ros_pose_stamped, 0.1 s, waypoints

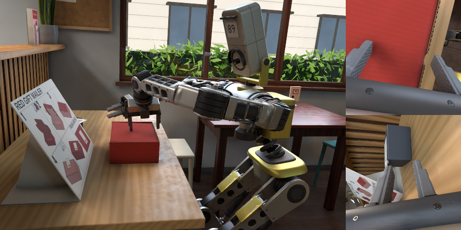R 607 -297 71, 87 44 -23, -3 -41 -91, 30. L 466 25 99, -9 -42 -90, -100 1 10, 92. Base. Camera 565 1104 424, -18 -95 -25, -98 17 5
right_pose: {position: {x: 0.6068, y: -0.2966, z: 0.0706}, orientation: {x: -0.731, y: 0.284, z: -0.414, w: 0.463}}
right_gripper: {position: 0.0302}
left_pose: {position: {x: 0.4663, y: 0.0245, z: 0.0989}, orientation: {x: 0.695, y: -0.684, z: 0.119, w: 0.187}}
left_gripper: {position: 0.0919}
base: {forward: 0.0000, left: 0.0000, turn_left: 0.000}

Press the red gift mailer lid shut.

right_pose: {position: {x: 0.6236, y: -0.2589, z: 0.0706}, orientation: {x: -0.709, y: 0.315, z: -0.407, w: 0.483}}
left_pose: {position: {x: 0.4663, y: 0.0245, z: 0.1189}, orientation: {x: 0.695, y: -0.684, z: 0.115, w: 0.190}}
left_gripper: {position: 0.0529}
base: {forward: 0.0002, left: 0.0000, turn_left: 0.000}
